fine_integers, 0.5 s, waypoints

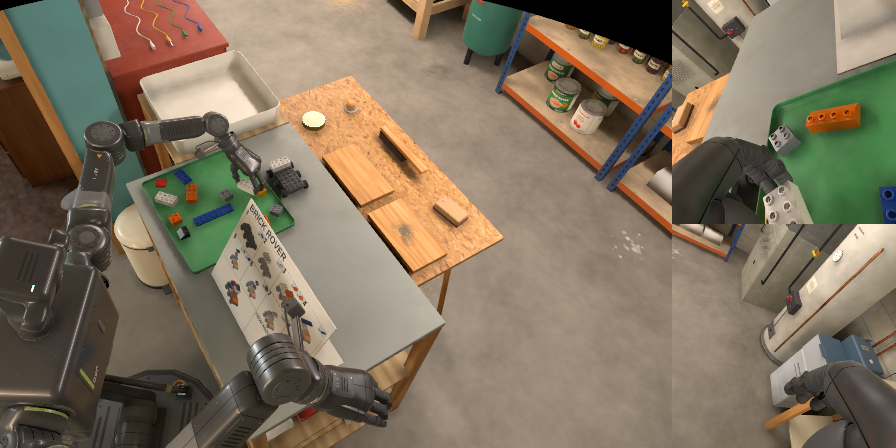R 603 -172 446, 0 0 -100, 100 0 0, 96, tips 15 -12 123, 21 106 124, 4 106 125, -13 107 122, -28 104 102. L 350 619 55, 0 0 -100, -86 51 0, 57, tips 16 -12 124, 24 -84 125, 6 -84 125, -10 -40 60, -21 -39 55. Base. Camera 531 -422 1298, 6 58 -81, 100 -3 6
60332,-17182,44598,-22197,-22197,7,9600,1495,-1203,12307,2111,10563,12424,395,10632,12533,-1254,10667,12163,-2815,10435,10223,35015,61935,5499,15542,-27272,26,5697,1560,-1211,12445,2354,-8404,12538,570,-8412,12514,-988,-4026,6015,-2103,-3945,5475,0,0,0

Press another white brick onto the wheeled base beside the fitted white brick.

60388,-17147,44592,-22196,-22200,-2,9600,1492,-1200,12307,2112,10562,12425,393,10631,12533,-1256,10666,12164,-2816,10434,10224,42933,66642,7557,24127,-20116,-63,4212,2006,-5884,10911,2168,-5813,12136,525,-6035,11911,-983,-4157,5654,-2136,-4087,5202,3,-1,-1
